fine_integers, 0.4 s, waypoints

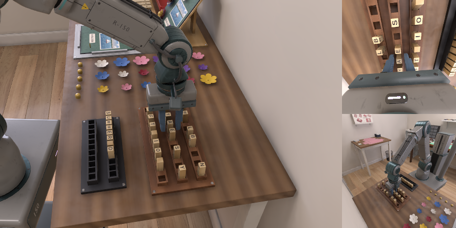R 503 84 43, 1 0 -100, -98 -19 -1, 28. Camera 495 -490 611, 1 73 -68, 100 1 3
50321,8406,4286,-24214,19996,-114,2794

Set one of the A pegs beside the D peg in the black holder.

50267,8474,4392,-24169,20037,-18,0
